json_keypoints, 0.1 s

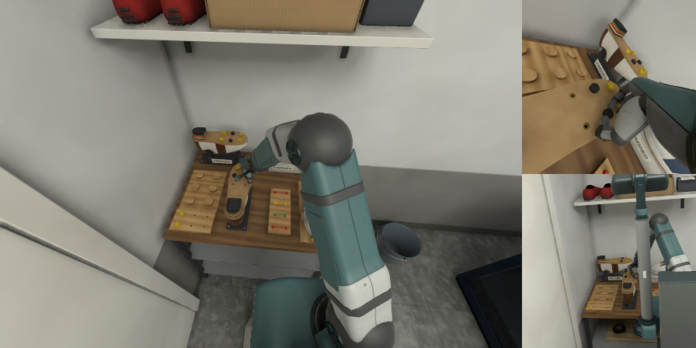R 565 289 127, 0 0 -100, 88 47 0, 11, tips 19 29 107, 18 65 109, 7 45 69. Base. Head 5 50. Camera 17 180 813, 64 6 -77, 9 -100 0
{"arm": {"points": [565.2, 289.5, 246.6, 551.5, 282.0, 126.6, 578.7, 296.6, 126.6], "thumb": [19.2, 28.9, 107.0], "index": [17.8, 64.7, 108.7], "middle": [6.7, 44.8, 69.0]}, "base": [0.0, 0.0, 0.000], "head": [0.088, 0.874]}

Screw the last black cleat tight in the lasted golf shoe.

{"arm": {"points": [565.6, 289.0, 246.5, 552.7, 281.9, 126.6, 578.1, 295.6, 126.5], "thumb": [6.2, 30.9, 107.0], "index": [28.8, 62.7, 108.7], "middle": [6.7, 44.8, 69.1]}, "base": [0.0, 0.0, -0.001], "head": [0.089, 0.874]}
